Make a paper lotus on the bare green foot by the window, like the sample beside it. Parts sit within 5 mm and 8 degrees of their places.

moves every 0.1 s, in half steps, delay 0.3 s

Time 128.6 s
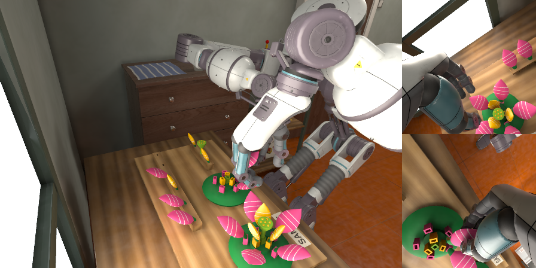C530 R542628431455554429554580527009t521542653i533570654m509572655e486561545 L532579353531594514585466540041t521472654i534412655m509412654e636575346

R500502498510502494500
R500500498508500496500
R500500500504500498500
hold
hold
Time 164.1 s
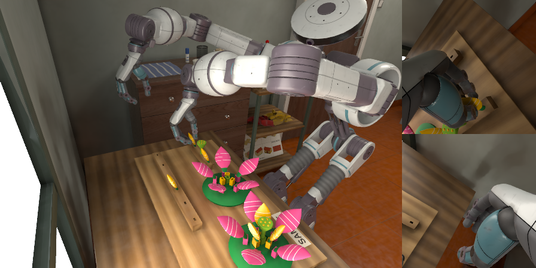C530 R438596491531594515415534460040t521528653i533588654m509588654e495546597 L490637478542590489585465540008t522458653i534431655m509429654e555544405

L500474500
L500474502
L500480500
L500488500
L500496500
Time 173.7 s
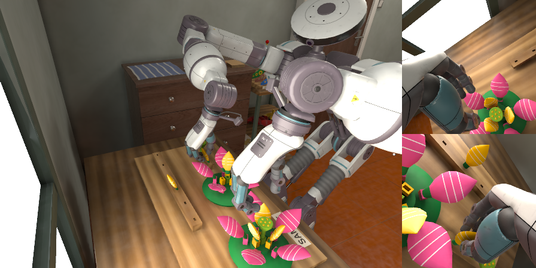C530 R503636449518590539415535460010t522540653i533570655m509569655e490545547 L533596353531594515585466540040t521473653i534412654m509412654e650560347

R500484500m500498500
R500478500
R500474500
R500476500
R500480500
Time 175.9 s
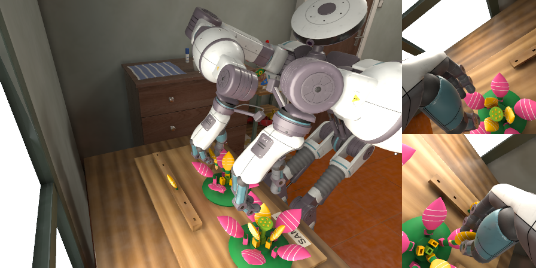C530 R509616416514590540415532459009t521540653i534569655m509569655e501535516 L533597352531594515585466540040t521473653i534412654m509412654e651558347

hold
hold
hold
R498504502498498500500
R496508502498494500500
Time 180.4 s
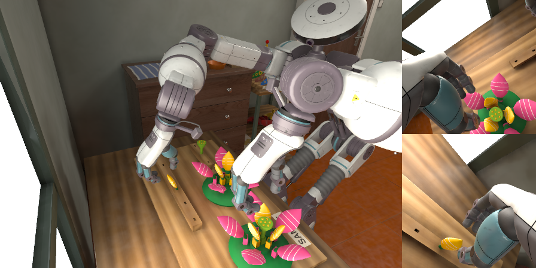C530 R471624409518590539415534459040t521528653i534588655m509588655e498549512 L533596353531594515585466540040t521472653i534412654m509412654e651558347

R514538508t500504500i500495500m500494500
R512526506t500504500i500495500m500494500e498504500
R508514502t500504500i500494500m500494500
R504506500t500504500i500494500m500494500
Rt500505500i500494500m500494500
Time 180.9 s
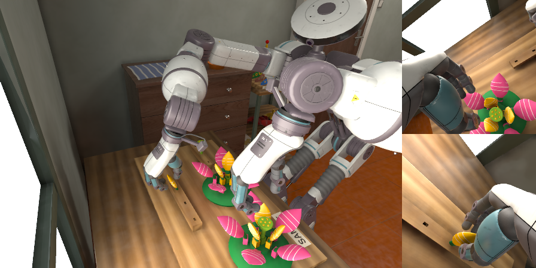C530 R474635411518590539415534459025t522534653i534580655m509579655e495554514 L533596353531594515585466540040t521472653i534412654m509412654e651558347

Rt500505500i500494500m500494500
Rt500505500i500494500m500494500
Rt499500500i500494500m500494500
Ri500494500m499499499
Rt500503499i500499499m499498498
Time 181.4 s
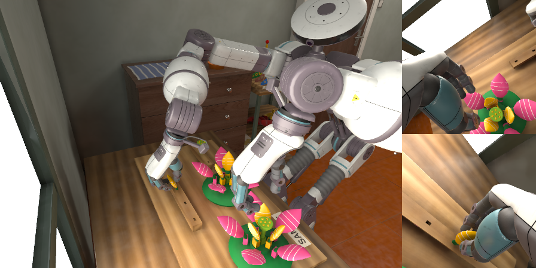C530 R475637411518590539415535459010t522540653i534571655m510570655e496554514 L533596353531594515585466540040t521472653i534412654m509412654e651558347

hold
R498496500i500502499
R498490500m500499500
R500484500
R500478500
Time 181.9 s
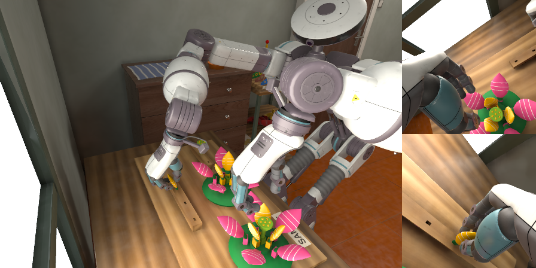C530 R475637411518590539415535459008t521540654i534568655m509568655e496554514 L533596353531594515585466540040t521472653i534412654m509412654e651558347

R500472500
R500474500
R500480500
R500490500
hold
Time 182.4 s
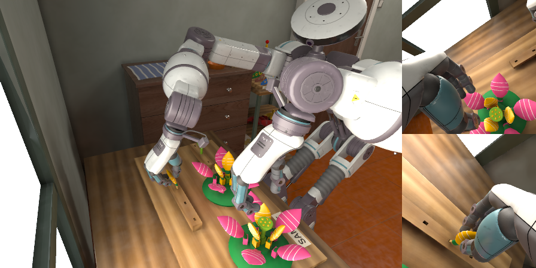C530 R475631411518590539415534459008t522541653i534569654m509568655e496552514 L533596353531594515585466540040t521472653i534412654m509412654e651558347

hold
R508488502500496500500
R516474504500488500500
R530458505500468500500e501470524
R542452509500450502500e499464536
R552448513498434502500e493468548
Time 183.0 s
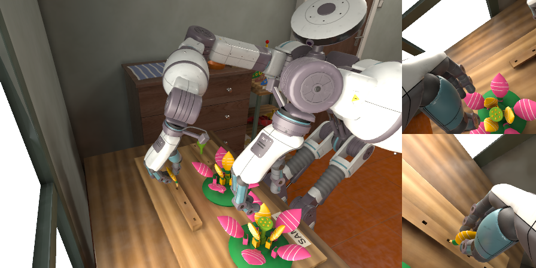C530 R475629411518590539416535459008t522541653i534569654m509568655e496551515 L533596353531594515585466540040t521472653i534412654m509412654e651558347

R556452515498426500500e489478554
R554456515498422500500e489484552
R556462513498422500500
R556466513498422498500
R556468515498422498500e485512546
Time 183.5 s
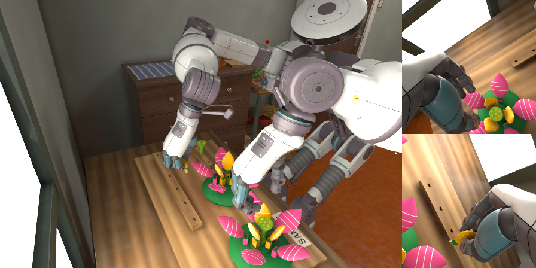C530 R486617414496591542443533425008t522541653i534569654m509568655e495543525 L533596353531594515585466540040t521472653i534412654m509412654e651558347

R556472515498422498500e487512542
R558474515498422498500e487520534
R560480515498422498500e487526528
R562486515498422496500e487532522
R566494510500422496500
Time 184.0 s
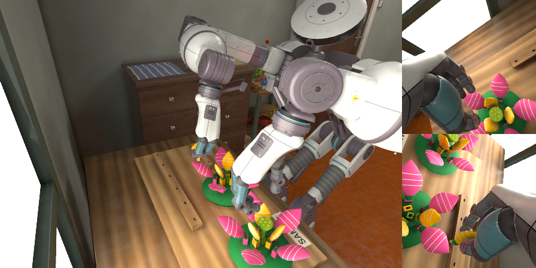C530 R499608417469591528505531405008t522541653i534569654m509568655e492543537 L533596353531594515585466540040t521472653i534412654m509412654e651558347

R570508510500424496500
R576534504500434496500e490548486
R578556498500450496500
R566570492500472498500
R544566489500490498500
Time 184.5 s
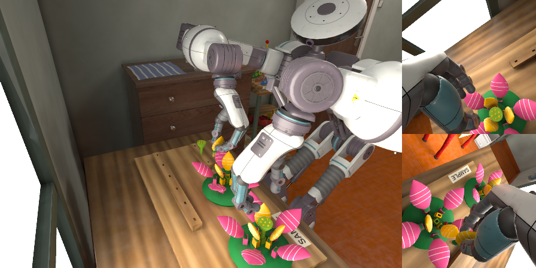C530 R516605419459591500565529430008t522541653i534569654m509568655e488552542 L533596353531594515585466540040t521472653i534412654m509412654e651558347

R524554493e498524486
R510538498e500510492
R502518500500500500500e500504498
R500506500
hold
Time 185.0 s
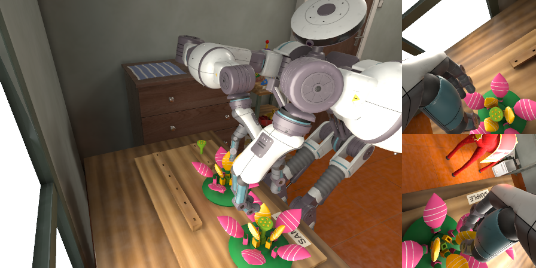C530 R530620417461592491580528448008t522541653i534569654m509568655e487562537 L533596353531594515585466540040t521472653i534412654m509412654e651559347

hold
R502504496502496498500
R502508494502494498500
R502508494
R500506496500498500500
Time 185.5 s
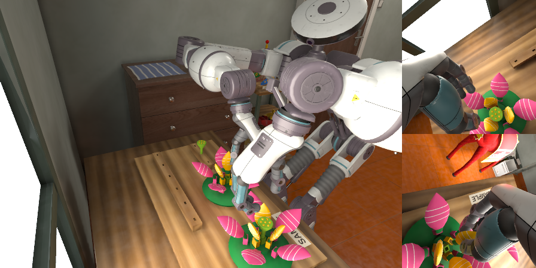C530 R530623417461592491580528448008t522541653i534569654m509568655e487562536 L533596353531594515585466540040t521472653i534412654m509412654e651558347

R500504498
R500506500
R500508500
R500512500
R498514500
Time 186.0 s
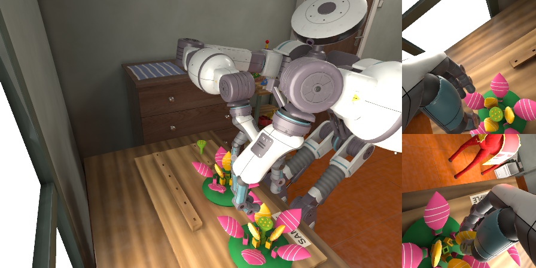C530 R530624416463592490582528450008t522541653i534569654m509568655e487564535 L533596353531594515585466540040t521472653i534412654m509412654e651558347

R498514502498500498500
R500514502
R500512500
hold
hold
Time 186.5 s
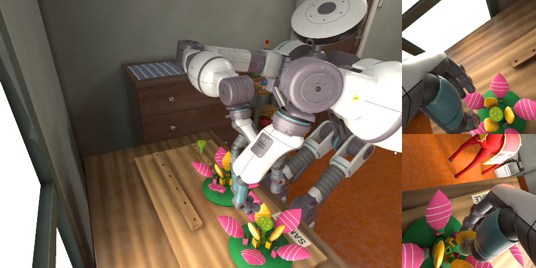C530 R530627416463592490582528450008t522541653i534569654m509568655e487566535 L533596353531594515585466540040t521472653i534412654m509412654e651558347

hold
hold
hold
Lt500504501i499494502m499505498
Lt500516502i496481503m498520484
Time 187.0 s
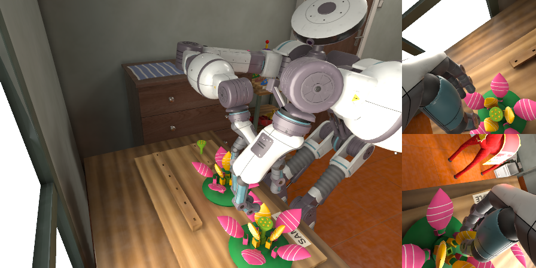C530 R530629416463592489582527450007t522541653i534569654m509568655e486567535 L533596353531594515585466540040t521472653i534412654m509412654e651558347

Lt500530501i492469501m498531462
Lt501534498i491471498m500528452
Lt501526496i493477495m501513462
Li495488496m501503477
Lt500506499m501500489
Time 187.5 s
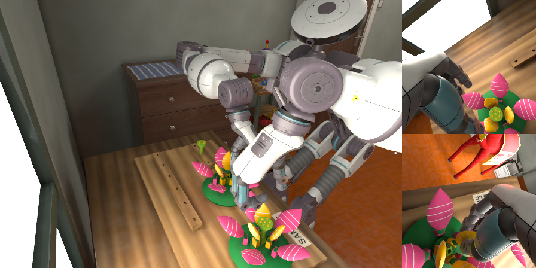C530 R530629416463592489582527450007t522541653i534569654m509568655e486567535 L533596353531594515585466540061t521494655i528387657m507439627e651558347

Lm500500494
hold
hold
hold
hold
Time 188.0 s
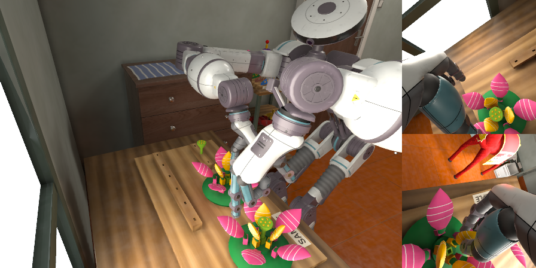C530 R530629416463592489582527450007t522541653i534569654m509568655e486567535 L533596353531594515585466540086t521514652i522370653m508446593e651558347

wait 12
R500498500t500501500 Lt500492501i500510502
R502496500t500501500m500499500 Lt500489501i500514502
R502494500t500499500i500501500m500501500 Lt500487501i500515502
R504492498 Lt500489500i500512500
R504488496t500498500i500502500m500502500 Lt500489500i500511500
R504484496i500502500m500502500 Lt500489500i500511500
R506480496t500495500i500505500m500505500e504482494 Lt500489500i500505500
R508472494t500493500i500509500m500511500e506476490 Lt500495500i500505500
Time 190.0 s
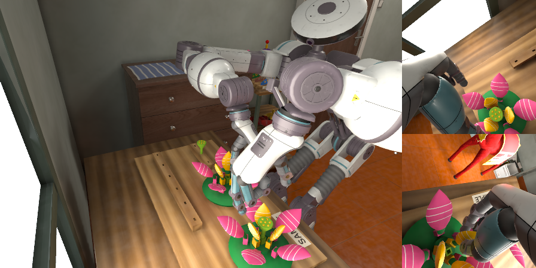C530 R530628416463592489582527450009t522540653i534570654m509569655e486567535 L533596353531594515585466540063t522500653i522387655m508446593e651558347

R508452492t500491499i500512500m500513499e508470488 Lt500496500i500504500
R502432492502506500500t500490499i500512500m500513499e508464494 Lt499500500i500501500
R474422499504530500500t500493500i500509500m500509500e510442508 Lt500491500i500508500m500500498
R444428505506558498500t500497500e512432518 Lt500499500i500501500m501500500
R424442510508576496500e513436522 Lt501497500i500503500
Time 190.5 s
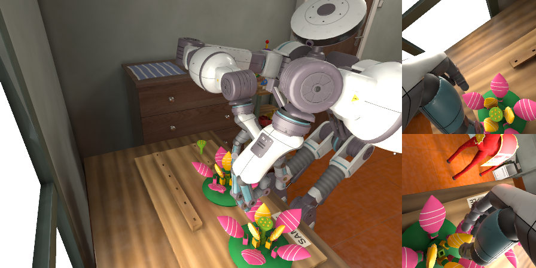C530 R532621414463592489582527450026t521533653i534579654m509579655e488562533 L533596353531594515585466540045t522487653i522399655m508446593e650559347

R422458510508580494500t500501500e512446518 Lt500501500i500497500m500500501
R422468510508582494500e512452516
R424474510506582494500e512456514 L500500502
R424478512506582492500e512460514 L496496512
R422478514504582492500e510466514 L493494530
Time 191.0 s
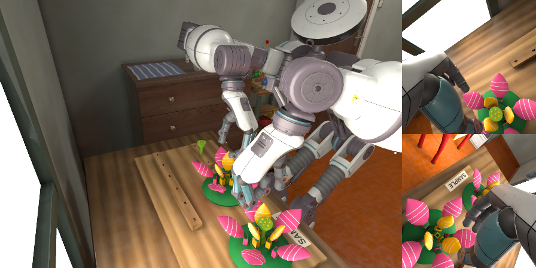C530 R519604416467594513550529418041t521527653i534588654m509588655e490547537 L533596353531594515585466540039t522483653i522402655m509446593e651558347

R420482516502582492500e508474512 L483498560498500504500
R420484516500582492500e508474516 L476504589496498506500
R418486518498582492500e506480514 L471510611496498508500
R418486520498580492500e506480514 L469514623494498510500
R416492522498580492500e506482514 L469518627494500512500
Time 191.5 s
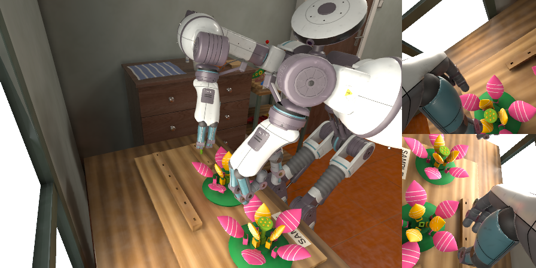C530 R500598420493594533485532406041t521528653i534588654m509588655e493538540 L532596359530594514585467541040t521483653i522400655m508446593e649557347

R418492522496576494500 L467520627496500512500
R424496520496566496500 L467522625496498512500
R434498518496554496500 L467524625496498512500e434484514
R448504515496534498500 L467524625496498512500e426476520
R464506511498516500500 L469524625496498512500e419478524
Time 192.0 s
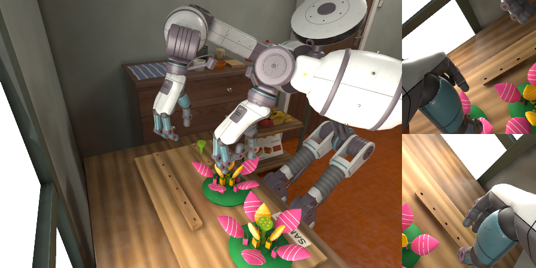C530 R480595425524594525429534439041t521528653i534588654m509588655e495534543 L523599389521597510587477543040t521483653i522400655m508446593e639554348

R480504506 L469526627494498512500e407480530
L469530625494500510500e401480536
R500502500 L469532623496500510500e397480544
L469532623496498510500e393484550
L471534619496498510500e391488559
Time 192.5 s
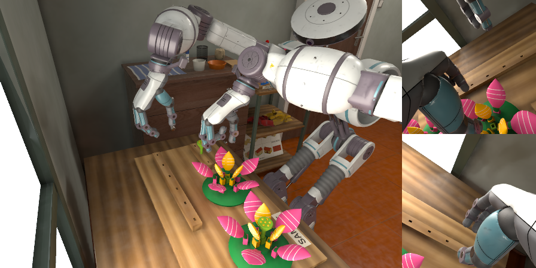C530 R469595428531594515415535460041t521528653i534588654m509588655e494535545 L514606421510599505588489546040t521483653i522400655m508446593e619549354

L473536611496500508500e397490562
L476536593498500506500
L482534574
L487528546500500504500
L493522526500500502500
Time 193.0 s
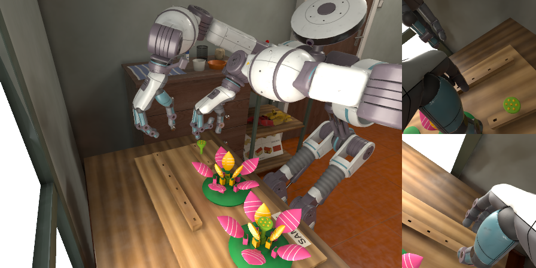C530 R469596428531594515415534459041t521528653i534588654m509588655e494535545 L506613449503600501588497547040t521483653i522400655m508446593e591544368

L498514510
hold
hold
hold
L498518502t500496500i500503500
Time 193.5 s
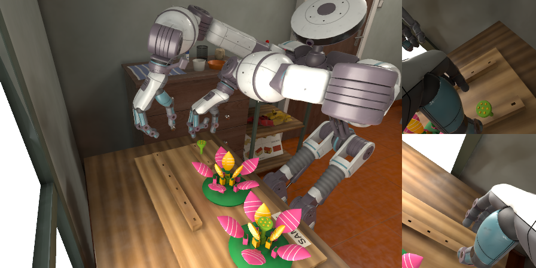C530 R469596428531594515415534459041t521528653i534588654m509588655e494535545 L503621464500600500588500547040t521483653i522400655m508446593e579547376

L494536502500502500500t500495500i500505500e490514502
L494548504t500495500e488520500
L494548504t500496500i500505500e486524502
L498540504t500496500i500505500e486524504
L498528504i500505500e492514500
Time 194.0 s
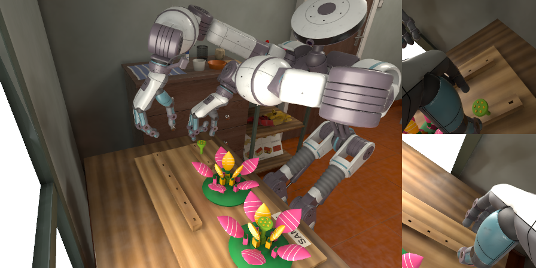C530 R469595428531594515415534459041t521528653i534588654m509588655e494535545 L502626464500600500589500546035t521480653i522404655m508446593e578549376

L500514502t500496500i500505500
L500508502t500496500i500505500
Lt500496500i500505500
Lt500496500i501505500
Lt500496500i501505500
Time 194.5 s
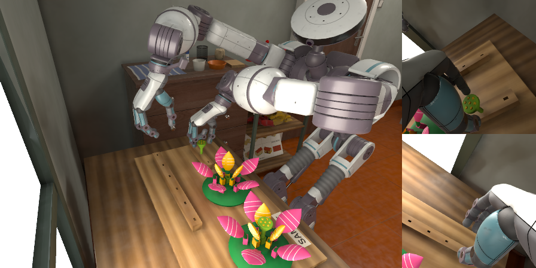C530 R469596428531594515415534459041t521528653i534588654m509588655e494535545 L501633465500600500589500546027t521475653i522411655m508446593e575553377

Lt500496500i501505500
Lt500499500i500501500
Lm500500499
Lm500500498
hold
hold
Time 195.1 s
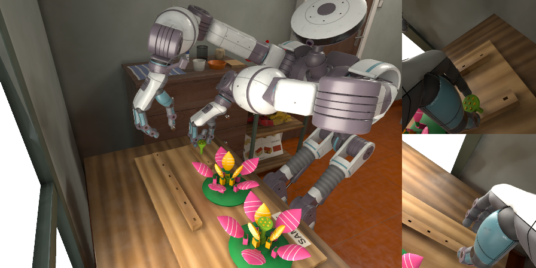C530 R469596428531594515415534459041t521528653i534588654m509588655e494535545 L501634465500600500589500546021t521471654i523415655m508446592e575553377

hold
L500498500
L500496500
L500490500
L500484500
L500478500m500500499
L500474500
L500476500
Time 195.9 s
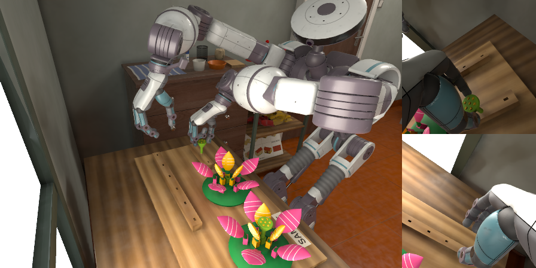C530 R469596428531594515415534459041t521528653i534588654m509588655e494535545 L501632465500600500589500546021t521471654i523415655m508446591e575553377

L500480500
L500488500
hold
hold
hold
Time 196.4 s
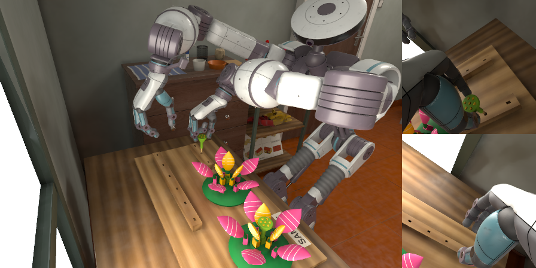C530 R469596428531594515415534459041t521528653i534588654m509588655e494535545 L501627465500600500589500546021t521471654i523415655m508446590e577550376

L502490492500506500500e514492492
L504478482500514500500e533484477
L507466464500534500500
R502500498 L511464452500554500500
L515464442502568500500e610522423
L515466440502572500500e614518429
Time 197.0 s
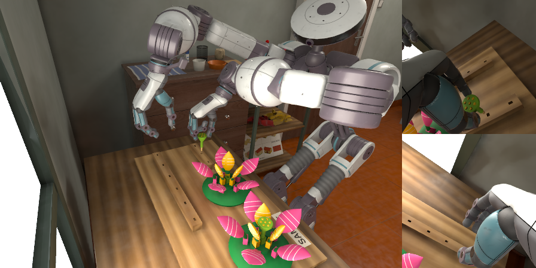C530 R468596428531594515415534459041t521528653i534588654m509588655e494535545 L501624463500600500591500542021t521471654i523415655m508446590e580548375

L515470442502572500500e605510446
L515472446502568500500e589512458
L517474448502566500500e575522464
L517476446502564500500e557536471
L519478444502564500500t501500500e541568471
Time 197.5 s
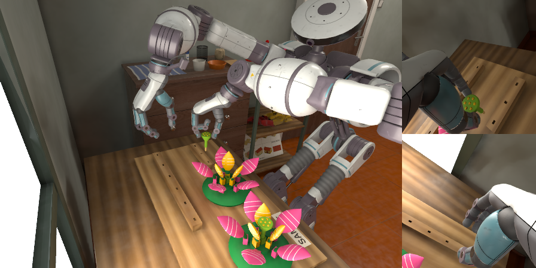C530 R469596428531594515415534459041t521528653i534588654m509588655e494535545 L505616450501600499599499487021t521471654i523415655m508446590e605551359

L527480437500566498500e529588473
L532484431500568498500t501498500i500503500e526570479
L548488425500560498500
L568492420500548498500
L563518437500530498500t500498499i500502499
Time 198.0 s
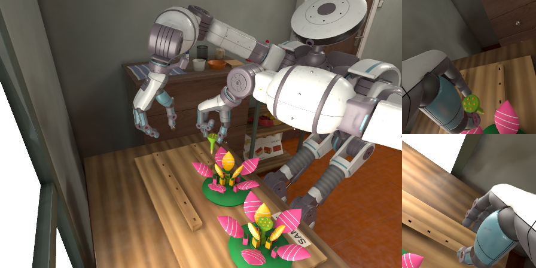C530 R469596428531594515415534459041t521528653i534588654m509588655e494535545 L510610436500600499576499435021t522472654i523415655m508446590e619563351

L535550465e536524491
L510564490
L498550500500500496500
L498530502
hold
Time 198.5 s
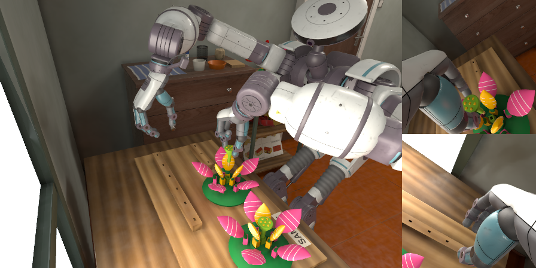C530 R469595428531594515415534459041t521528653i534588654m509588655e494535545 L523612420499600499548500412020t522471653i523416655m508446590e631573346

hold
hold
L500502500
L498506500500504500500
L498512500502506500500
